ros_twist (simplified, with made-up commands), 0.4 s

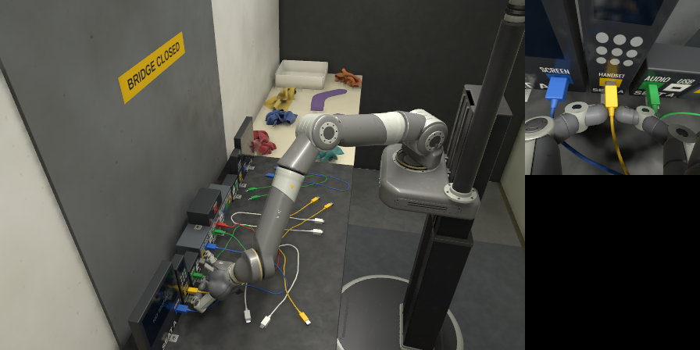R 665 494 40, 73 -4 -68, 2 -100 8, 8, tips 0 -18 159, 30 126 155, 0 13 161, -30 126 156. Camera 225 1206 1047, 24 -78 -58, -96 -27 -3

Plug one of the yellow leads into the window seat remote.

twist: {linear: {x: 0.001, y: 0.003, z: 0.004}, angular: {x: 0.00, y: 0.00, z: 0.00}}
gripper: {position: 0.000}
thumb: {thumb_x: 0.000, thumb_y: 0.000, thumb_z: 0.000}
index: {index_x: 0.000, index_y: 0.000, index_z: 0.000}
middle: {middle_x: 0.000, middle_y: 0.000, middle_z: 0.000}
ring: {ring_x: 0.000, ring_y: 0.000, ring_z: 0.000}
